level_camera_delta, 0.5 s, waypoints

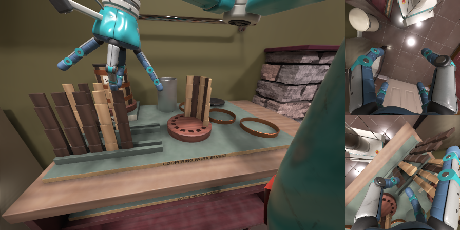R -124 50 262, -25 97 -6, -18 1 98, 21, tips 0 -17 123, 96 0 108, 0 17 123, -96 0 109. L -420 -27 -187, 0 100 1, 96 0 -28, 102, tips 0 58 123, 58 0 123, 0 -58 123, -58 0 123. Base. Head -46 26. Camera 254, 0 43 90, 100 0 0

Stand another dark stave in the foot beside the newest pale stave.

R499523499501500501486t500507500i499500500m500492500r501500500 L500500500500500500501t500500500i500500501m500500501r500500501 B500500500
